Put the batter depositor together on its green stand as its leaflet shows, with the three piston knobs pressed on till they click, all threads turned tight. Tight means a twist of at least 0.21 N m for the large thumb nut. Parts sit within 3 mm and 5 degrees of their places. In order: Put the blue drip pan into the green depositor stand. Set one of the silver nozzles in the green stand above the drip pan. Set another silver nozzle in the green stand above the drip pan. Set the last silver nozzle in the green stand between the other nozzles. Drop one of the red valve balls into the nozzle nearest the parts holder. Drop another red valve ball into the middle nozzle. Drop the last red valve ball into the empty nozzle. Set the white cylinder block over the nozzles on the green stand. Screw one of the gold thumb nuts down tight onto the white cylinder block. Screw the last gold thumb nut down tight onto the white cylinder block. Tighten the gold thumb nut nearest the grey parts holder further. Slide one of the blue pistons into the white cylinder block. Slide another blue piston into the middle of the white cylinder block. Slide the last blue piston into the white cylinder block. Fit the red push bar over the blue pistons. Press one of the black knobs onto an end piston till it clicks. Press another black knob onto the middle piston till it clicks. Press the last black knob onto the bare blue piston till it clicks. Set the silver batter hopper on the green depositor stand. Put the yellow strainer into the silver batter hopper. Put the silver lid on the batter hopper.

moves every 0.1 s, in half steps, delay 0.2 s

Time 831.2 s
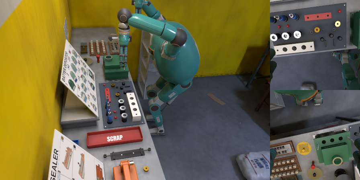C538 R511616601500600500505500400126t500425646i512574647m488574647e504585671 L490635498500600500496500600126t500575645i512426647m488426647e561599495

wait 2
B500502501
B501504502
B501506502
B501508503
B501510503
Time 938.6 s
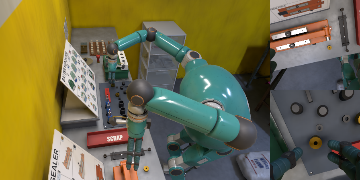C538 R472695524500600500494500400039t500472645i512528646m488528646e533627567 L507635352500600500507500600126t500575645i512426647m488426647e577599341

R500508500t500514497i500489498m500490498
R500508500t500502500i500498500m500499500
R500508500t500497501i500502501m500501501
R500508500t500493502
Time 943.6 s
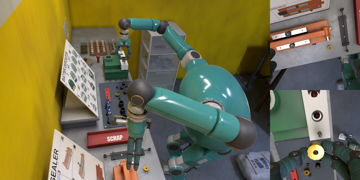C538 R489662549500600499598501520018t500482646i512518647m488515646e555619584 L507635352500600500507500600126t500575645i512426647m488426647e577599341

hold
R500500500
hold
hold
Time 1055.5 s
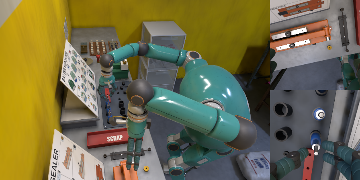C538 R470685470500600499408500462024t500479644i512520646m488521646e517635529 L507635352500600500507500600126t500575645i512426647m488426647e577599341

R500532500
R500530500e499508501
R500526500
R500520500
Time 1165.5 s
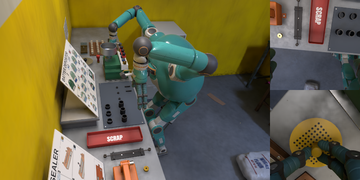C538 R464697622500600500454500411007t500487646i512513647m488510646e511624679 L510636418500600500474500597126t500575645i512426647m488426647e580599431

R500400492
R499388484i500489496
R497384476t500512495i500488495m500492497
R496384463t500513495i500487495
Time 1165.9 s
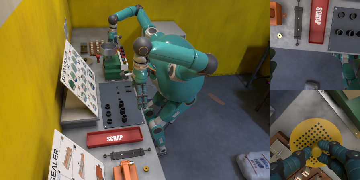C538 R464678620499600500454500411007t500487646i512513648m488510646e511623678 L510635418500600500474500597126t500575645i512426647m488426647e580599431

R496388452t500514494m500491496e438482462
R494400435e427472447
R494410416t500513494i500486494e422462433
R493432401e421460420
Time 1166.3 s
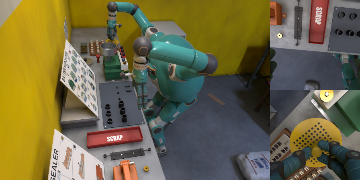C538 R463651610499600500454500411007t500488646i512512647m488510646e499619670 L510636418500600500474500597126t500575645i512426647m488426647e580599431

R492450391t500511495i500488495m500493497e424464412
R492470394t500513495i500487495m500492497e437468414
R493486401t500509496i500489496m500495498e451472420
R494498416
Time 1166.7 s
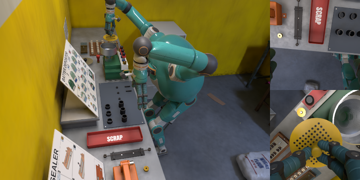C538 R462639587500600501454501411007t500487646i512512647m488510646e483611652 L510635418500600500474500597126t500575645i512426647m488426647e580599431

R494506435
R498514453t500510496
R498518469
R499512484
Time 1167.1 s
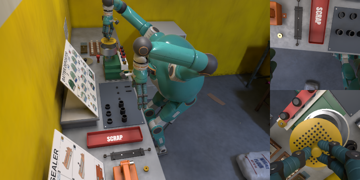C538 R461639573500600501454501411007t500487646i512512647m488510646e477609640 L510636418500600500474500597126t500575645i512426647m488426647e580599431

hold
R500500500
hold
R500500500499500499500
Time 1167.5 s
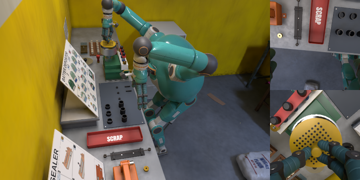C538 R461641570500600501454500411007t500487646i512512647m488510646e476609639 L510635418500600500474500597126t500575645i512426647m488426647e580599431

R500504500494500497500
R500508503492500494500
R500510503
R499510501
R500510500
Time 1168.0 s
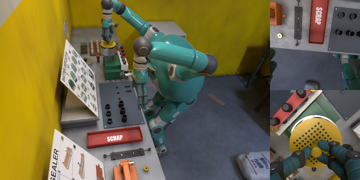C538 R461643570503600497454498411007t500487646i512512647m488510646e476610641 L510635418500600500474500597126t500575645i512426647m488426647e580599431

R500510500
R500510500
R500510500
R500510500
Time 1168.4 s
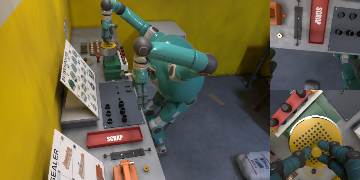C538 R461645570503600497454498411007t500487646i512512647m488510646e476611641 L510636418500600500474500597126t500575645i512426647m488426647e580599431

R500512500
R500512500
R500510500
R500510500
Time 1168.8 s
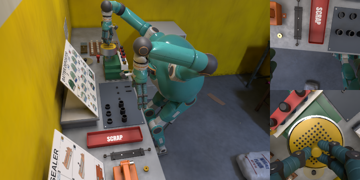C538 R461647570503600497454498411007t500487646i512512647m488510646e476612642 L510636418500600500474500597126t500575645i512426647m488426647e580599431

R500510500
R500510500
R500510500
R500510500
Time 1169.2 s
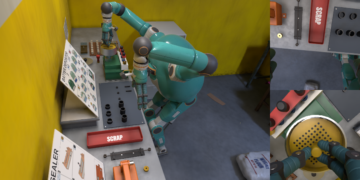C538 R461649570503600497454498411007t500487646i512512647m488510646e475613642 L510636418500600500474500597126t500575645i512426647m488426647e580599431

R500510500
R500510500
R500510500
R500510500
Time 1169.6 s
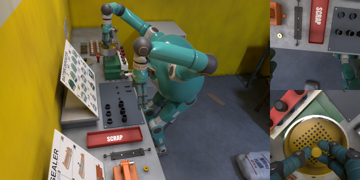C538 R461652570503600497454498411007t500487646i512512647m488510646e475614643 L510636418500600500474500597126t500575645i512426647m488426647e580599431

R501510501
R501510501
R500510500
R499510499
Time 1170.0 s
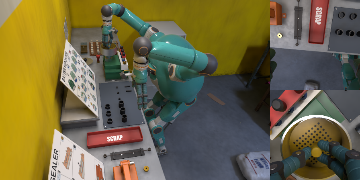C538 R462654571503600497454498411007t500487646i512512647m488510646e475615644 L510636418500600500474500597126t500575645i512426647m488426647e580599431

R500510500
R500508500
R500506500e504496504
R500506500
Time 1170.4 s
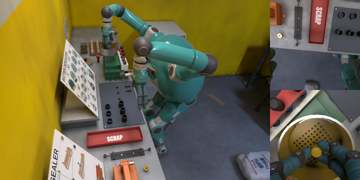C538 R461656570503600497454498411007t500487646i512512647m488510646e475616644 L510636418500600500474500597126t500575645i512426647m488426647e580599431

R500506500
hold
R500500500t500512495i500488495m500494498
hold
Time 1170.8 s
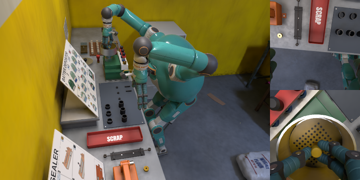C538 R461657570503600497454498411007t500487646i512512647m488510646e475615644 L510636418500600500474500597126t500575645i512426647m488426647e580599431

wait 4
Rt500507498i500493498m500496499
Rt500501500i500499500m500499500
R500500500t500499500i500501500m500501500
Rt500497500i500503500m500503500
Rt500496499i500504499m500504499
Rt500493499i500507499m500508499
Rt500491500i500511499m500513500
Ri500508500m500510501
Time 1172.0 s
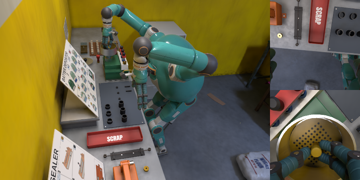C538 R461657570503600497454498411017t500482645i512517647m488514646e475615644 L510636418500600500474500597126t500575645i512426647m488426647e580599431

Ri500504500
Rt500498500
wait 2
R500488500
R500466500
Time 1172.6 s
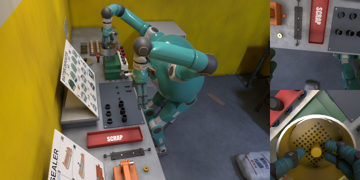C538 R461657570503600497454498411032t500475646i512524647m488524647e475615644 L510635418500600500474500597126t500575645i512426647m488426647e580599431

R500442500
R497420503
R478430515
R439476537
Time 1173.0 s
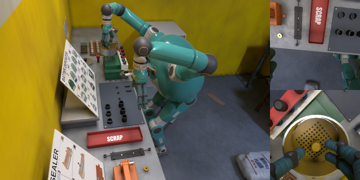C538 R461648571503600497454498411032t500475646i512524647m488524647e476612642 L510635418500600500474500597126t500575645i512426647m488426647e580599431

R410528556503500500500e502520520
R407564561
R411580557503500503500
R414588555
